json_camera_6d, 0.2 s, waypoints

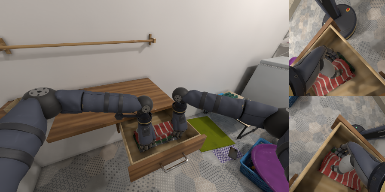R 172 177 608, -20 48 85, 34 85 -40, 41, tips 15 19 125, 21 75 126, 4 74 125, -12 75 121, -28 77 109. L -18 218 544, -13 46 88, -23 -87 43, 40, tips 15 -19 124, 21 -75 125, 4 -74 125, -13 -74 121, -28 -77 109. Base. Head 0 33. Camera 1219, 0 -84 -54
{"right": {"position": [0.172, 0.177, 0.608], "rotation": [0.920, -0.210, 0.331, 0.338, 0.851, -0.402], "gripper": 0.041, "thumb": [0.015, 0.019, 0.125], "index": [0.021, 0.075, 0.126], "middle": [0.004, 0.074, 0.125], "ring": [-0.012, 0.075, 0.121], "little": [-0.028, 0.077, 0.109]}, "left": {"position": [-0.018, 0.218, 0.544], "rotation": [-0.963, 0.149, -0.226, -0.235, -0.874, 0.426], "gripper": 0.040, "thumb": [0.015, -0.019, 0.124], "index": [0.021, -0.075, 0.125], "middle": [0.004, -0.074, 0.125], "ring": [-0.013, -0.074, 0.121], "little": [-0.028, -0.077, 0.109]}, "base": [0.000, 0.000, 0.000], "head": [0.001, 0.575]}

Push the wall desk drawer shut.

{"right": {"position": [0.174, 0.176, 0.607], "rotation": [0.920, -0.210, 0.331, 0.338, 0.851, -0.402], "gripper": 0.041, "thumb": [0.015, 0.019, 0.124], "index": [0.021, 0.074, 0.125], "middle": [0.004, 0.075, 0.125], "ring": [-0.013, 0.075, 0.122], "little": [-0.027, 0.076, 0.109]}, "left": {"position": [-0.018, 0.217, 0.542], "rotation": [-0.963, 0.149, -0.226, -0.235, -0.874, 0.426], "gripper": 0.040, "thumb": [0.015, -0.019, 0.124], "index": [0.021, -0.075, 0.126], "middle": [0.004, -0.074, 0.125], "ring": [-0.013, -0.075, 0.121], "little": [-0.027, -0.076, 0.109]}, "base": [0.000, 0.000, 0.000], "head": [0.001, 0.575]}
